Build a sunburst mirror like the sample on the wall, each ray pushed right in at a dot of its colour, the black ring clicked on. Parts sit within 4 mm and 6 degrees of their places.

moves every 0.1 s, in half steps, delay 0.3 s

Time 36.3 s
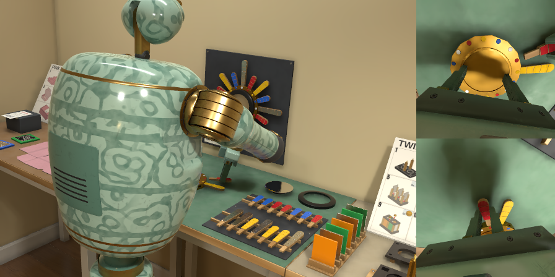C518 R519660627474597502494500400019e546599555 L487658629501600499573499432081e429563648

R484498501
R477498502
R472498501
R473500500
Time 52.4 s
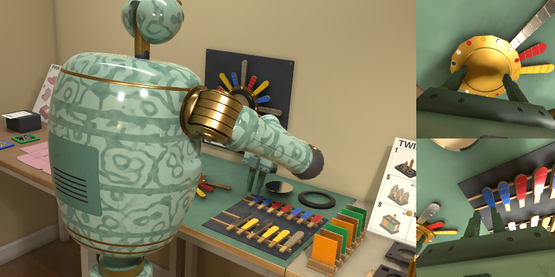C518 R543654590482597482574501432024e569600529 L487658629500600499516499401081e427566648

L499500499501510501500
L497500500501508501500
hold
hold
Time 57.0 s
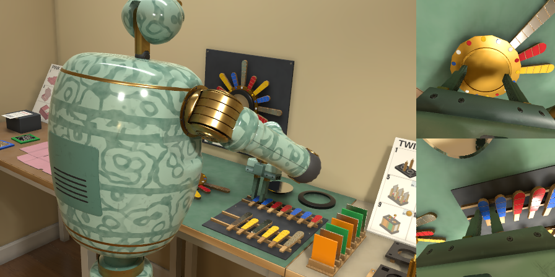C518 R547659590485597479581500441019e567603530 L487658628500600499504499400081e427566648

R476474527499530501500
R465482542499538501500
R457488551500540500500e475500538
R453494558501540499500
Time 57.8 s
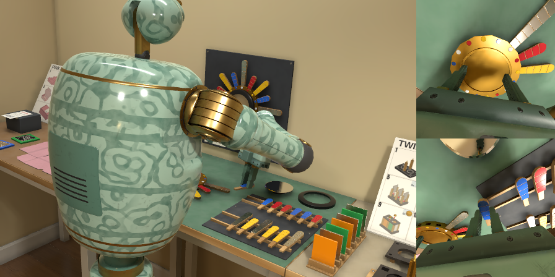C518 R537653603479597485554499416019e563599539 L487658628500600499504499400081e427566648

R454500560501538499500
R457510557503540500500
R462522550503540500500
R468526539500540500500
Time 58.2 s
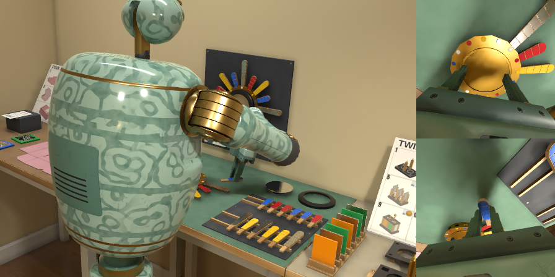C518 R527653616475597492529499404019e556598548 L487658628500600499504499400081e427566648

R477522528500536500500
R489514515501522499500
hold
R500500500500502500500
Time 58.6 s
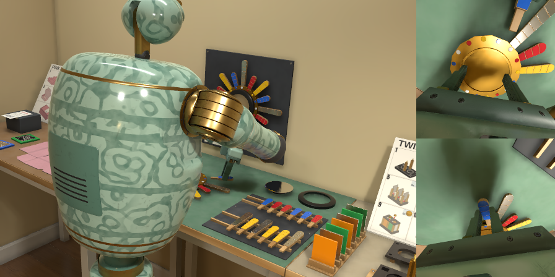C518 R520657626474597499500499400019e548599555 L487658628500600499504499400081e427566648

hold
hold
hold
hold
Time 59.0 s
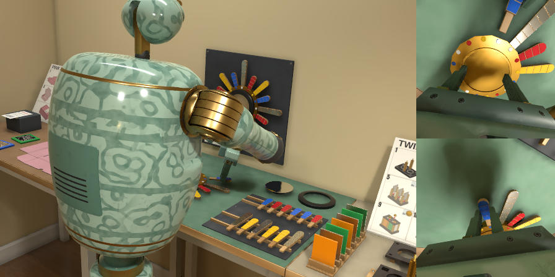C518 R519658627475597501493500400019e546600555 L487658628500600499504499400081e427566648

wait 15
R496508498
R493518498503498500500
R493516498
R493506501500498500500
R489500502
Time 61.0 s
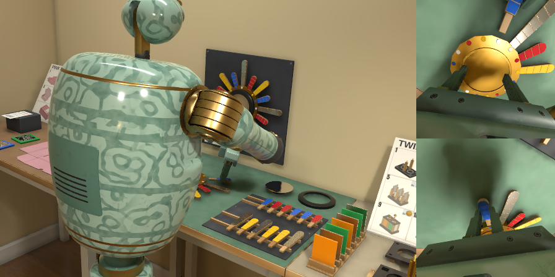C518 R519660627474597501493500400019e546600555 L487658628500600499504499400081e427566648

R484498501
R477498499
R472498501
R472498501
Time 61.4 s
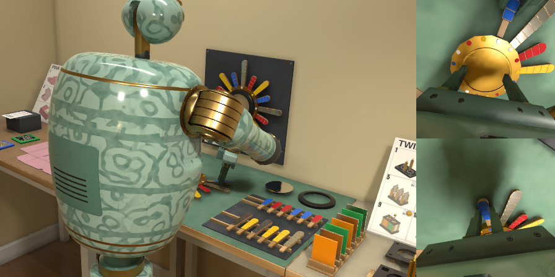C518 R517661628474597501495500400019e544601556 L487658628500600499504499400081e427566648

R476500500
R483500499
R489498499
R494498500
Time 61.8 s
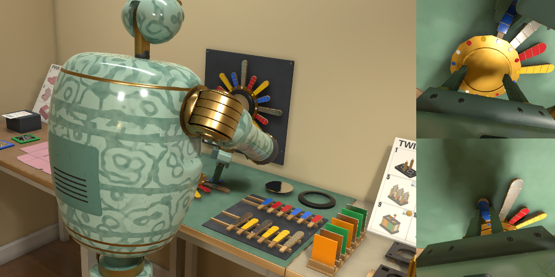C518 R512661628474597501494500400019e542602557 L487658628500600499504499400081e427566648

R497500500500500500510
R497500500500500500505
R499496499
R501482499
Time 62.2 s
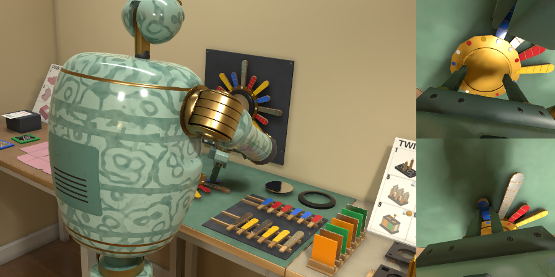C518 R510661628475597501495500400024e542602557 L487658628500600499504499400081e427566648

R504470496
R508464476500490500500
R513466451500480500500
R520474426500472500500 L497500500501504501500
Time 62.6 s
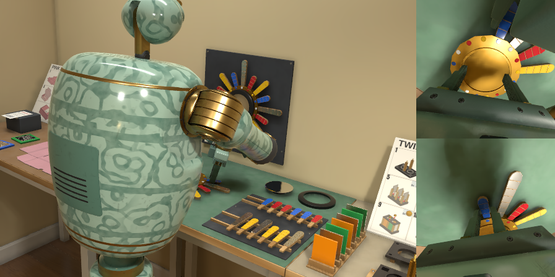C518 R510659628475597501494500400024e542601557 L487658628500600499504499400081e427566648

R525484408500468500500 L497500500501508501500
R527494398499468501500 L499500499501512501500
R527498392499468501500 L499500499501512501500
R529500391499466501500 L499500499501514501500
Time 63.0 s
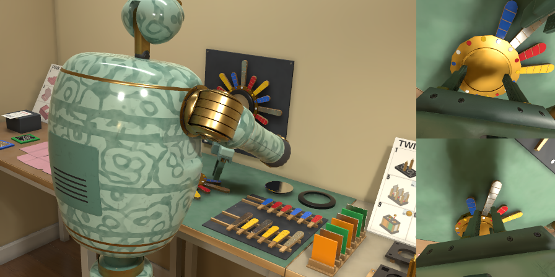C518 R513653617475597498509501400024e550601551 L487658628500600499502499400081e427566648

R529500391499466499500 L499500499501514501500e507494499
R529502391497468500500 L500500500501514501500
R529502391497468500500 L500500500501514501500
R529500391499466501500 L499500499501512501500
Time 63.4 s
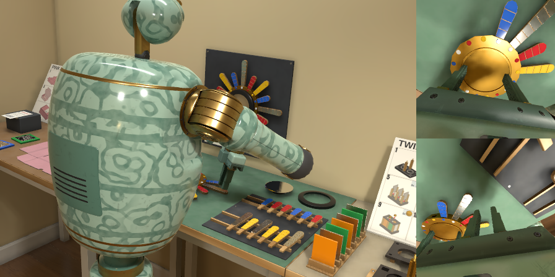C518 R519652595476597493532501405024e563603536 L487658628500600499494499400081e427567648

R529500391499466501500 L499500499501512501500
R529500391497468500500 L499500499501514501500
R529502394497468500500 L497500500501514501500
R527504401499468499500 L497500500501514501500
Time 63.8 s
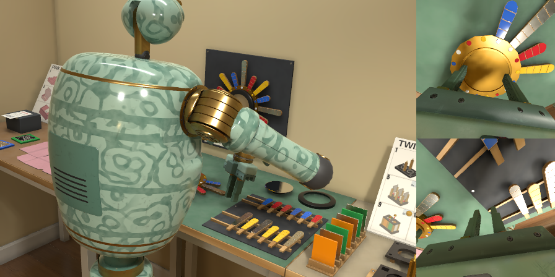C518 R525652572478597488553501415024e572602519 L487658629500600499486499401081e427566648

R525508411499468499500 L497500500501514501500
R520510429497472500500e501494438 L500500500501512501500
R513510448499476501500 L500500500501512501500
R507504472500486500500 L499500499501514501500
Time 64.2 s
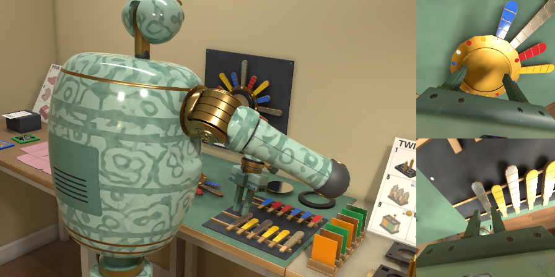C518 R530653551482597483571501429024e576599500 L487658628500600499477499403081e427566648

L497500500501512501500
L497500500501510501500
L499500501501510501500
R500500500
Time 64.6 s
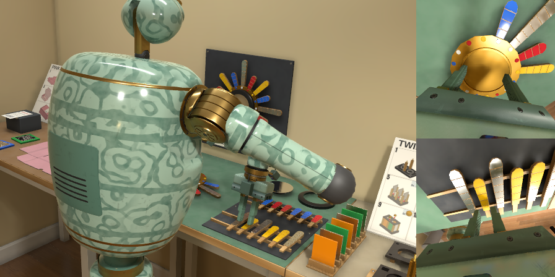C518 R533654542484597480580501440024e576598490 L487658628500600499469499405081e427567648

hold
hold
hold
hold
